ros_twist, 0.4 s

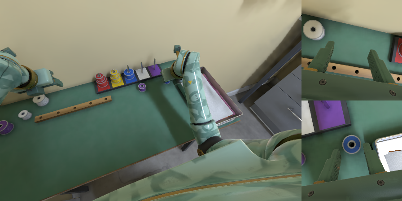R 523 -254 42, 50 -1 -87, -1 -100 0, 42. L 584 228 119, 50 -1 -87, 0 -100 1, 63. Base. Head -20 57. Camera 146 -24 523, 51 -19 -84, -35 -94 0

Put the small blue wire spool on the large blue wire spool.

right_twist: {linear: {x: 0.024, y: 0.000, z: -0.042}, angular: {x: 0.00, y: 0.00, z: 0.00}}
right_gripper: {position: 0.042}
left_twist: {linear: {x: 0.000, y: 0.000, z: 0.000}, angular: {x: 0.00, y: 0.00, z: 0.00}}
left_gripper: {position: 0.063}
cmd_vel: {linear: {x: 0.000, y: 0.000}, angular: {z: 0.000}}
head: {pan: 0.00, tilt: 0.00}
